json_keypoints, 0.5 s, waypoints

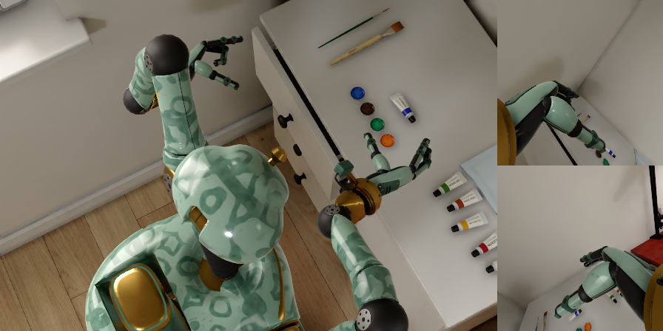R 416 66 1110, 52 79 -32, 82 -57 -8, 81, tips 13 -10 103, 18 89 104, 3 90 105. L 255 375 1032, 84 -52 -18, -52 -85 2, 61, tips 13 11 103, 13 -89 104, 5 -37 62. Camera 13 -318 2451, 11 33 -94, 89 -46 -6
{"right": {"points": [353.0, -28.8, 1147.5, 374.4, 95.0, 1113.5, 456.7, 37.7, 1105.7], "thumb": [12.6, -10.3, 103.3], "index": [17.8, 89.0, 104.3], "middle": [3.4, 89.6, 105.3]}, "left": {"points": [154.8, 437.1, 1053.1, 234.3, 340.8, 1032.5, 276.4, 409.7, 1031.1], "thumb": [12.7, 10.6, 103.2], "index": [13.1, -88.8, 103.9], "middle": [5.0, -36.7, 62.5]}}

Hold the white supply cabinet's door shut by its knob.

{"right": {"points": [353.3, -28.7, 1106.6, 374.6, 95.1, 1072.6, 457.0, 37.9, 1064.9]}, "left": {"points": [155.1, 437.2, 1013.6, 234.6, 340.9, 993.0, 276.7, 409.7, 991.7], "thumb": [12.7, 10.2, 103.3], "index": [13.8, -89.0, 104.3], "middle": [5.1, -36.8, 62.5]}}
